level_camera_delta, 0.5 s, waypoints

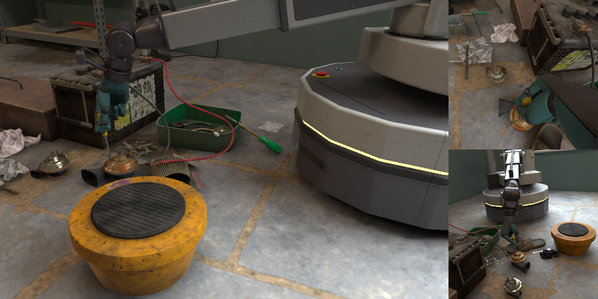R -296 374 848, -5 88 -47, -41 42 81, 0, tips 17 48 120, 28 55 121, 5 34 113, -8 29 64, -17 31 57. Camera 517, 1 45 89, 100 -3 0

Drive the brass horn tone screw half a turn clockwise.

R500509499502544500500t504528481i491481492m500501501r500500499l501500500
